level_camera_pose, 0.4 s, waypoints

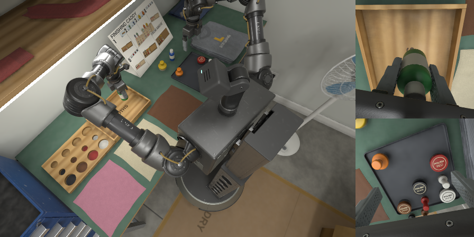R 52 761 872, 0 100 0, 65 0 76, 110. L -329 827 578, 1 100 0, 65 -1 -76, 41. Base. Camera 958, -4 89 45, 100 4 0
R513690468500600500565500576110 L418707395501600500565499424041 B500500500

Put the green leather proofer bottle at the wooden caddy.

L391708368500600500585500448036
